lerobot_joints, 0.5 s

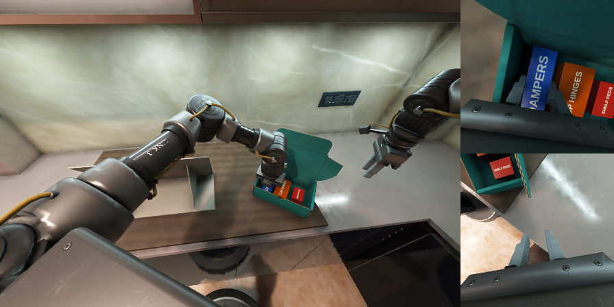R joints 116 21 -130 70 -66 34 -125, 638 -279 213, 1 5 -100, 99 -12 0, 30. L joints 93 1 -116 82 -59 -13 -15, 601 27 34, 34 -4 -94, -11 -99 0, 41. Torso joints 772. Base. Head 22 42. Camera 127 31 615, 69 28 -67, 37 -93 0
{"right_j1.pos": 115.9, "right_j2.pos": 21.1, "right_j3.pos": -130.1, "right_j4.pos": 70.3, "right_j5.pos": -66.5, "right_j6.pos": 34.4, "right_j7.pos": -125.1, "right_grip.pos": 27, "left_j1.pos": 93.0, "left_j2.pos": 1.4, "left_j3.pos": -116.4, "left_j4.pos": 82.3, "left_j5.pos": -59.1, "left_j6.pos": -12.9, "left_j7.pos": -14.9, "left_grip.pos": 37, "t1.pos": 772.0, "forward.pos": 0.0, "left.pos": 0.0, "turn_left.pos": 0.0, "pan.pos": 22.0, "tilt.pos": 41.9}

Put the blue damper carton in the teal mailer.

{"right_j1.pos": 115.9, "right_j2.pos": 21.0, "right_j3.pos": -130.2, "right_j4.pos": 70.2, "right_j5.pos": -66.5, "right_j6.pos": 34.5, "right_j7.pos": -125.2, "right_grip.pos": 36, "left_j1.pos": 93.0, "left_j2.pos": 1.4, "left_j3.pos": -116.4, "left_j4.pos": 82.2, "left_j5.pos": -59.1, "left_j6.pos": -12.8, "left_j7.pos": -15.0, "left_grip.pos": 51, "t1.pos": 771.8, "forward.pos": 0.0, "left.pos": 0.0, "turn_left.pos": 0.0, "pan.pos": 21.9, "tilt.pos": 41.9}
